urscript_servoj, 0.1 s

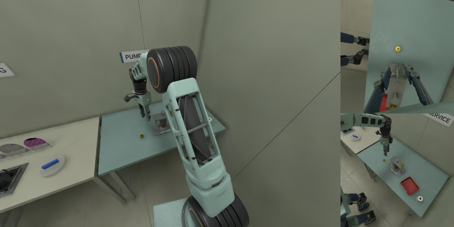R joints -17 36 2 81 -1 63 72, 567 177 186, 0 0 -100, 80 60 0, 44. Torso joints 397. Base. Camera 3 119 691, 74 -14 -66, -19 -98 0
servoj([-0.2961, 0.6218, 0.0322, 1.4208, -0.0207, 1.0970, 1.2580])
rq_move(174)
set_torso([0.397])
set_base([0.000, 0.000, 0.0000])

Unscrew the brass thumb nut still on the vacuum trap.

servoj([-0.3029, 0.6041, -0.0567, 1.3815, 0.0334, 1.1612, 1.5368])
set_base([0.000, 0.000, 0.0001])
